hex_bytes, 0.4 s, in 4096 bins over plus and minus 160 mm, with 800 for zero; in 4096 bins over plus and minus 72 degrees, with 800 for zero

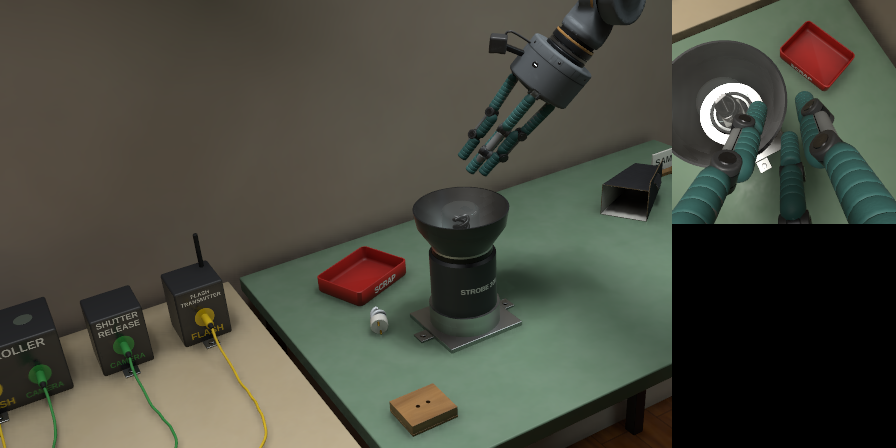R 160 495 1139, -64 77 3, -51 -46 73, 30. Camera 1538, -5 45 89, 99 10 0

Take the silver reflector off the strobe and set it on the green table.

7FA7F684C800800800C3E
